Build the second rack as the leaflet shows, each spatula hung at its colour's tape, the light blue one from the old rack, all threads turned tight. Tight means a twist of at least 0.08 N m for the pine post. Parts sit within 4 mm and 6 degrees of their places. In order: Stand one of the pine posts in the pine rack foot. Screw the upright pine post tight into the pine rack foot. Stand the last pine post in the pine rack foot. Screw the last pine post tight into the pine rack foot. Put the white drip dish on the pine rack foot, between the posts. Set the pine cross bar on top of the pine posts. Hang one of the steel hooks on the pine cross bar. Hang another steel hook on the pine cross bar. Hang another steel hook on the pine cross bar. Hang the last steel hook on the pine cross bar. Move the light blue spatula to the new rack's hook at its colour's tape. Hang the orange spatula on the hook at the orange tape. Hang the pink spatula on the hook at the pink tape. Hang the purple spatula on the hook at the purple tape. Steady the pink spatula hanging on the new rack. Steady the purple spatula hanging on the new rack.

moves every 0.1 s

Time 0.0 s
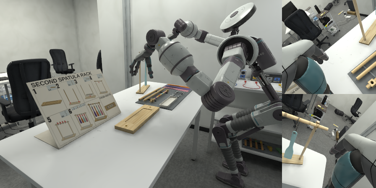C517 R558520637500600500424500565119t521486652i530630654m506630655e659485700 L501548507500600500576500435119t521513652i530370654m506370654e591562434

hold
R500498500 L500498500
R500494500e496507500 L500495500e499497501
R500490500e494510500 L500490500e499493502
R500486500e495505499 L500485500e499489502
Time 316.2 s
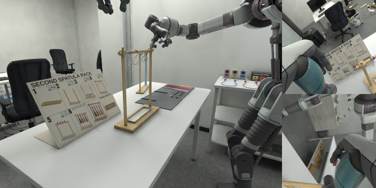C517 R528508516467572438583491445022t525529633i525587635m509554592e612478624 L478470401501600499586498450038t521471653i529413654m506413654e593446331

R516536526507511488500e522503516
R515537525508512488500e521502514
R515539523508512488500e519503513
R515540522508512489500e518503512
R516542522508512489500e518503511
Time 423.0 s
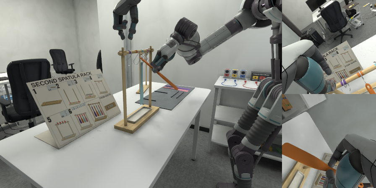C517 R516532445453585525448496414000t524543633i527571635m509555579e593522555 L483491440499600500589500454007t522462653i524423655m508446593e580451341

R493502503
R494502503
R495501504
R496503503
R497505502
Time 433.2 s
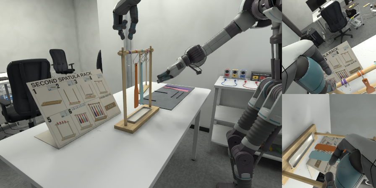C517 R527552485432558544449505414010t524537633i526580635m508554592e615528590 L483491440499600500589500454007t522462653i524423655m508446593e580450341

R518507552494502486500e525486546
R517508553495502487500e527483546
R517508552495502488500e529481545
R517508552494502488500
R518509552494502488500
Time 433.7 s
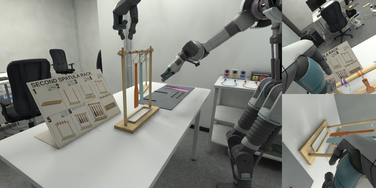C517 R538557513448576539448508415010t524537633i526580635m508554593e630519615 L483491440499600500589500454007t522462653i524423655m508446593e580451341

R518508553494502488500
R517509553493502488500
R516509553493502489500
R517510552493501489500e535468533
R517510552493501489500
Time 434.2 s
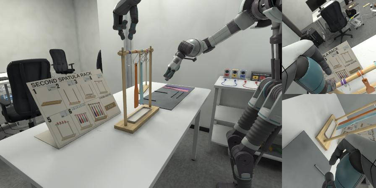C517 R548563540466589530448508415010t524537633i526580635m508554593e650505634 L483491440499600500589500454007t522462653i524423655m508446593e580451341

R516510553494501490500
R516511553494501491500
R516511552493501491500
R517512551493501492500
R516513552493501493500
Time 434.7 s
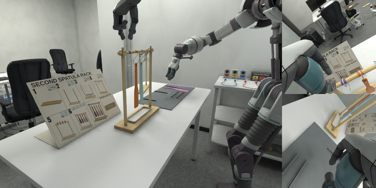C517 R558569568481596519448507415010t524537633i526580635m508554593e668490646 L483491440499600500589500454007t522462653i524423655m508446593e580451341

R517514552493501493500
R516514551493500493500
R516515551493500493500
R517516550493500493500e516490504
R517517549493500494500e513493503
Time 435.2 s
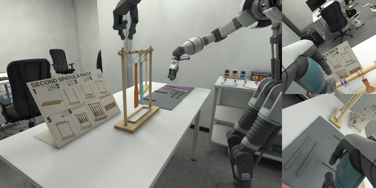C517 R568577595494600506448502415010t524537633i526580635m508554593e681483649 L483491440499600500589500454007t522462653i524423655m508446593e580451341

R515519547493499496500
R512526534495499497500
R507532520498500498500
R502532508499500499500
R500526502
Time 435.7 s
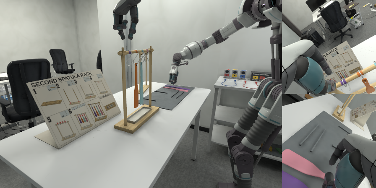C517 R573591611499600497449497414010t524537633i526580635m508554593e682487648 L483491440499600500589500454007t522462653i524423655m508446593e580451341

R500514500
R500504499501500500500
hold
hold
R501501500
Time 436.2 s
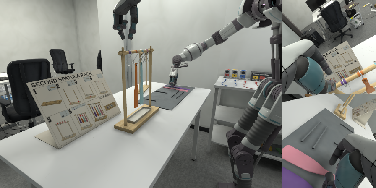C517 R573595610499600498449497414010t524537633i526580635m508554593e682489648 L483491440499600500589500454007t522462653i524423655m508446593e580451341

R500502500
R500504500
R501505500
R501506500
R501506499
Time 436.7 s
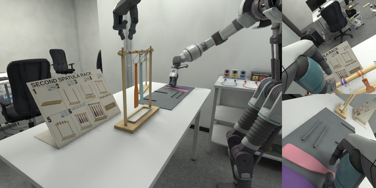C517 R573597610499600498449497414010t524537633i526580635m508554593e681490647 L483491440499600500589500454007t522462653i524423655m508446593e580451341

R501505499500501500500
R500505500
R500505500
R500506500
R500506500
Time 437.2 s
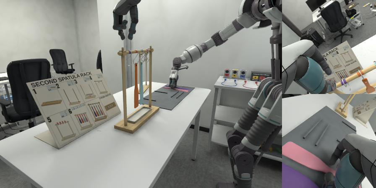C517 R574600610499600498448497415010t524537633i526580635m508554593e681492647 L483491440499600500589500454007t522462653i524423655m508446593e580451341

R500505500e496499500
R500505500e496499500
R499505500e498502499
R501507499
R501499501t500499500 L500499500
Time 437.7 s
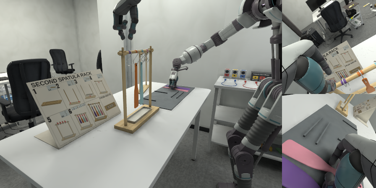C517 R573602610499600498448498415010t524537633i526580635m508554593e680492646 L483491440499600500589500454007t522462653i524423655m508446593e580451341

hold
R500499501
hold
L500500500
hold
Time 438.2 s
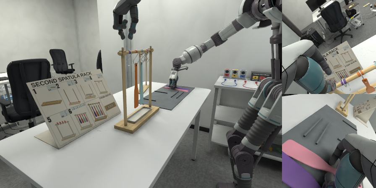C517 R573601610499600498448498415011t524536633i526580635m508554593e680492647 L483491440499600500589500454007t522462653i524423655m508446593e580451341

hold
R500501500
hold
hold
R500501500
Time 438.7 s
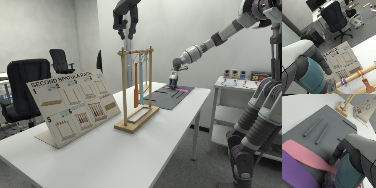C517 R573602610499600498448497415011t524536633i526580635m508554593e680492646 L483491440499600500589500454007t522462653i524423655m508446593e580451341

hold
hold
R501501500501500500500t501500500
R500502500501500499500
R500502500501500499500
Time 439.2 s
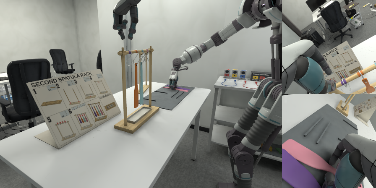C517 R573602610499600499448499414011t524536633i526580635m508554593e680492646 L483491440499600500589500454007t522462653i524423655m508446593e580451341

hold
hold
Rt500501501i500499501
Rt500504500i500496500
Rt500504500
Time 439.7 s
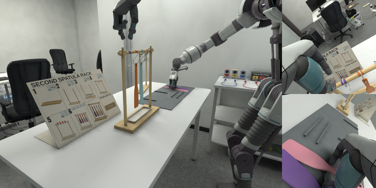C517 R573602610500600499448499414009t524537633i526579635m508554593e679492646 L483491440499600500589500454007t522462653i524423655m508446593e580451341

Rt500504500i501495501
Ri501496501
Rt500502500i501496501
Rt500499499i500499499
R501501501t500501498i500498498m500500497
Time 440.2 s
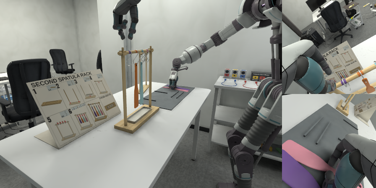C517 R573602610500600499448499415004t525540634i527575635m508554593e679492646 L483491440499600500589500454007t522462653i524423655m508446593e580451341

Rm500499496
Rt500503499i500497500m500500496
Rm500500496
Rm500500496
Rt500503499i500497499m500500496
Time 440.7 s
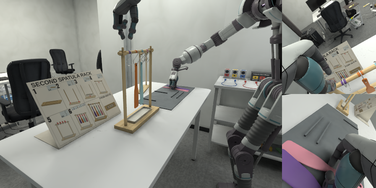C517 R574602610500600499448499415003t524541633i527573635m508554586e680492647 L483491440499600500589500454007t522462653i524423655m508446593e580451341

Rt500504499m500500496
Rm500500496
Rm500501497
hold
hold
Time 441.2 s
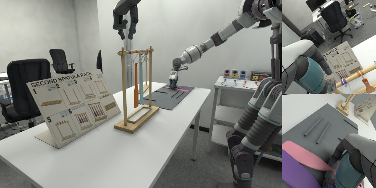C517 R574602610500600499448499415002t524541633i527573635m509555581e680492647 L483491440499600500589500454007t522462653i524423655m508446593e580451341

hold
hold
hold
Rt501503499i501497499
hold
